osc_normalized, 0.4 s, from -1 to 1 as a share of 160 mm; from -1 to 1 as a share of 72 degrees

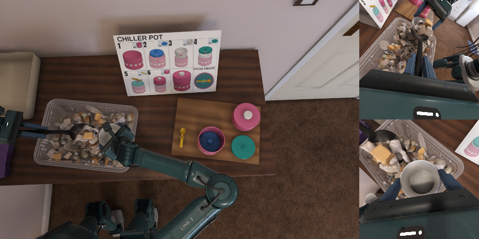R 452 -108 1025, 44 47 -77, 74 -68 1, 97. L 469 125 1079, -12 -85 -52, -98 3 18, 19. Base. Camera 263 -361 1904, 26 -1 -97, -6 -100 0

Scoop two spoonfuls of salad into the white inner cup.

[0.030, 0.253, -0.010, -0.002, 0.002, -0.011, -0.60, 0.004, -0.087, 0.237, 0.228, -0.005, 0.001, 0.83, 0.000, 0.000, 0.000]
